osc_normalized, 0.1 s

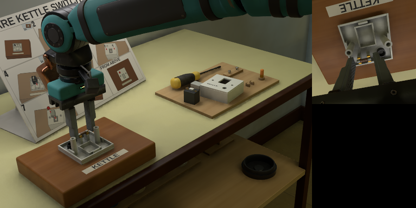R 674 142 76, 0 1 -100, 3 100 1, 34. Camera -66 643 577, 64 -62 -46, -72 -70 -5

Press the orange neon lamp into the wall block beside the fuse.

[0.000, -0.002, 0.017, 0.000, 0.000, 0.000, 0.28]
